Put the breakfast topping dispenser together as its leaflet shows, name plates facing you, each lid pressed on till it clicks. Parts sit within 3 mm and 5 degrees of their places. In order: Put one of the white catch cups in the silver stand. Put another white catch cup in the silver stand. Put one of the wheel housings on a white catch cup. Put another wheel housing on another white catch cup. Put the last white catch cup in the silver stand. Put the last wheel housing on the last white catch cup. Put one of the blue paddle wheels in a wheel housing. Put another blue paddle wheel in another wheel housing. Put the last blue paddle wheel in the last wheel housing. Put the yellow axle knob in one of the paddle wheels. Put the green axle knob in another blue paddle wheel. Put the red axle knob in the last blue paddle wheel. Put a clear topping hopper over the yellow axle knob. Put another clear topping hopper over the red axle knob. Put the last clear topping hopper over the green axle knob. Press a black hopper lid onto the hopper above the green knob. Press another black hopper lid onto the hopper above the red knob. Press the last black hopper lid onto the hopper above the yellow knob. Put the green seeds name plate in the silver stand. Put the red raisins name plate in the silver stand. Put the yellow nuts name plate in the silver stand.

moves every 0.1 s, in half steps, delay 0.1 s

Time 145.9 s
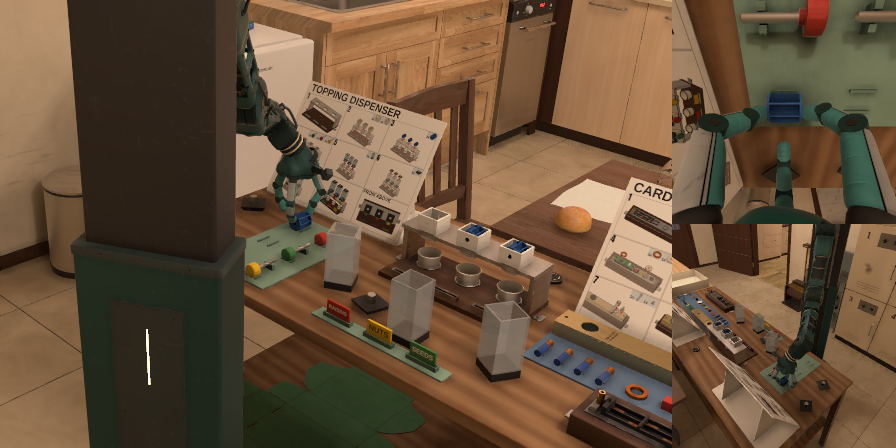C525 R488701703501600501405501469050t500469653i527516653m467519652e462616638

Rt500505499i491495498
Rt500507498i490494497
Rt500509498i489494496
Rt500510497
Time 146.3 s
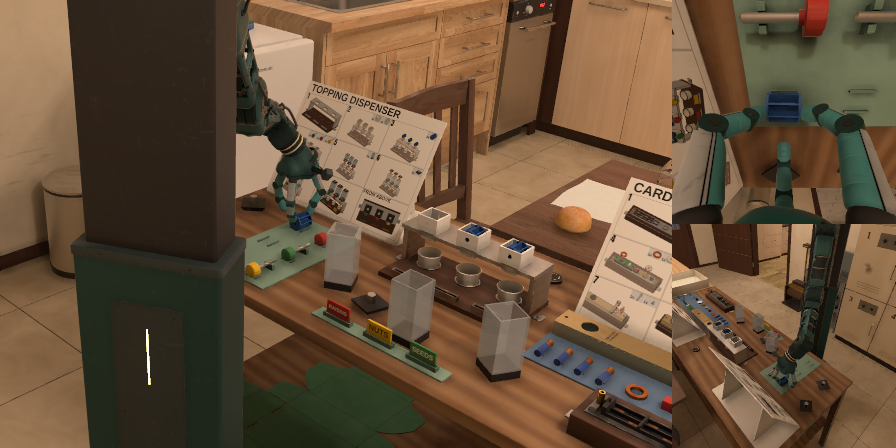C525 R488701703501600500405501469049t500469653i525515653m467519652e462616638

hold
hold
R502474500
R510446495
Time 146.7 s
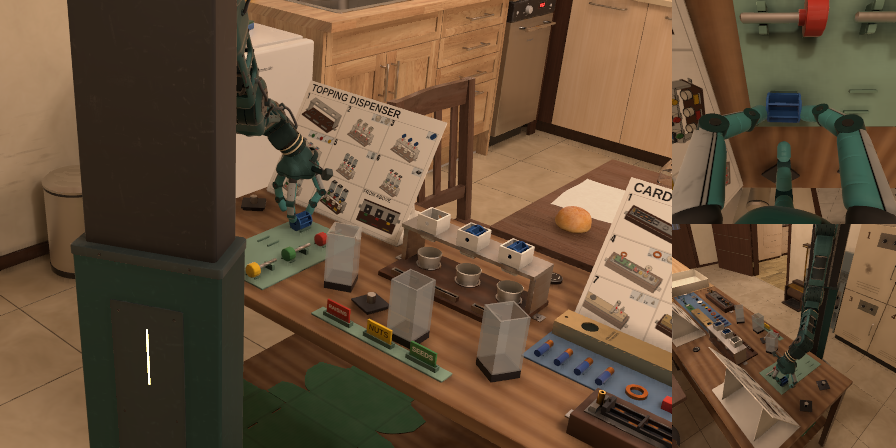C525 R488701703501600500405501469049t500470653i525515653m467519652e462616637

R529424480
R552416465
R574416454500500500500
R586424450
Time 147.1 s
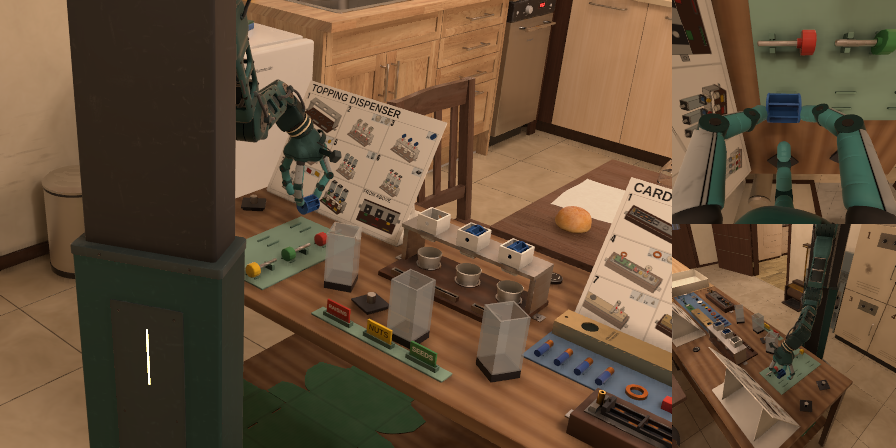C525 R496685699501600501405501469049t500470653i525515653m467519652e464623627

R591432445
R593436445
R595442443
R597446443
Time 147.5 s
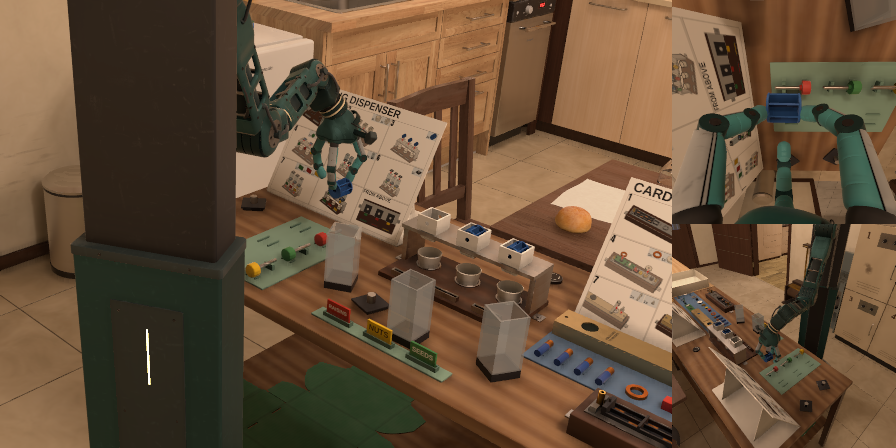C525 R515671687501600501405501469049t500470653i525515653m467519652e471625621

R599450443
R603452443
R603460441
R605468440500500498500
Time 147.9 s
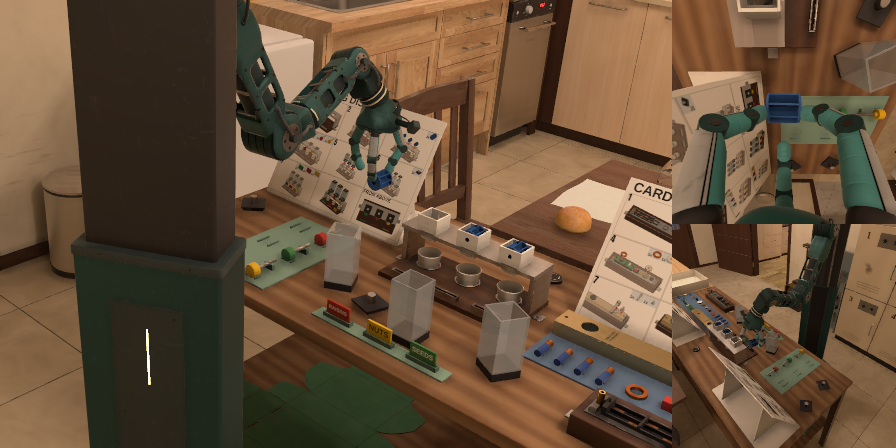C525 R535661675500600501405501469049t500470653i525515653m467519652e481623619

R599484445
R590500451
R566522465
R541540478
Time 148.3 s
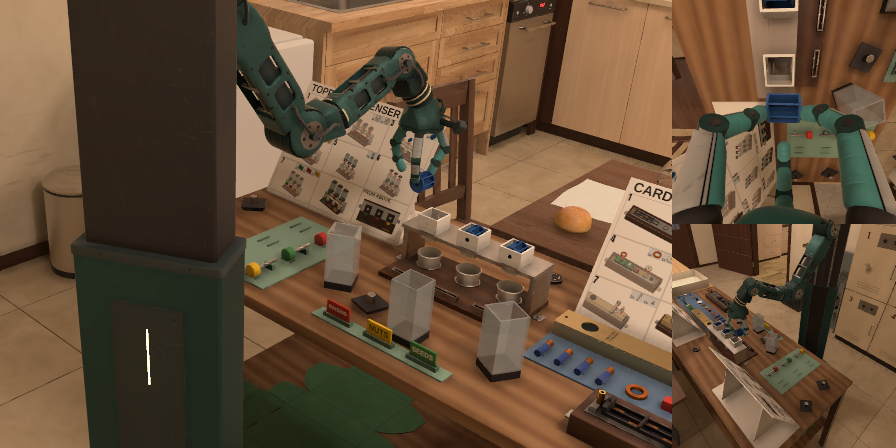C525 R555658664501600501405501469049t500470653i525515653m467519652e491620616

R517546489
R504540498
R498524500
hold
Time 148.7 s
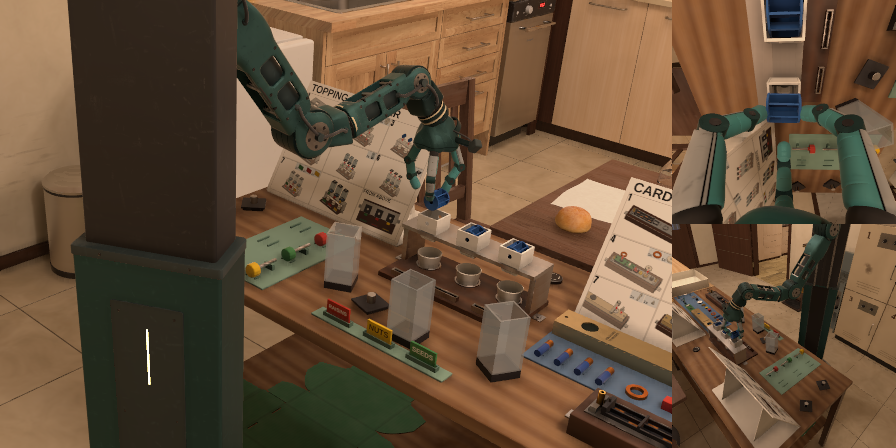C525 R559667662501600501405501469049t500470653i525515653m467519652e491620615

hold
hold
R500500502500496502500
R500504502498492502500
